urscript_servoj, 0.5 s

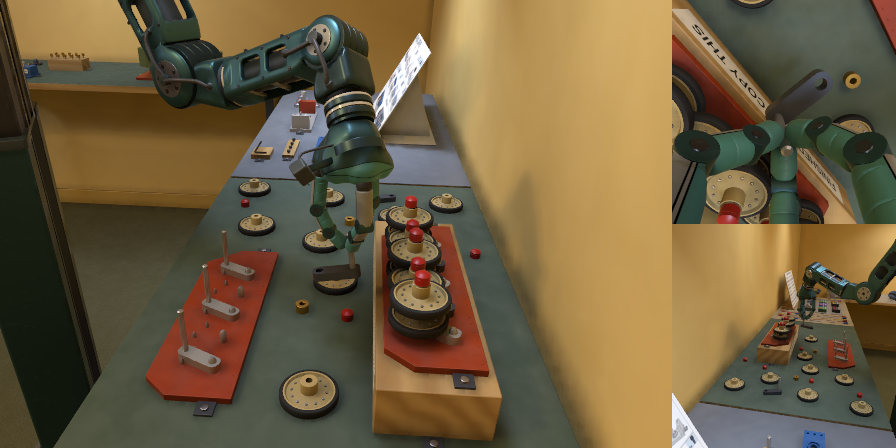R joints 55 23 88 -24 -79 -144, 317 -416 166, 0 0 -100, 6 100 0, 3, tips 0 -9 151, 8 5 152, -9 5 152. Torso joints 801. Base. Camera 56 -965 500, 36 81 -46, 92 -39 2
servoj([0.9566, 0.3981, 1.5439, -0.4271, -1.3775, -2.5082])
rq_move(250)
set_thumb([0.000, -0.009, 0.151])
set_index([0.008, 0.005, 0.152])
set_middle([-0.009, 0.005, 0.152])
set_torso([0.801])
set_base([0.000, 0.000, 0.0000])

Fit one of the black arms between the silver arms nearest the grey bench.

servoj([0.9659, 0.3927, 1.5610, -0.4188, -1.3836, -2.5193])
rq_move(255)
set_thumb([0.000, 0.000, 0.146])
set_index([-0.005, -0.003, 0.144])
set_middle([0.004, -0.002, 0.144])
set_base([-0.013, 0.000, 0.0002])
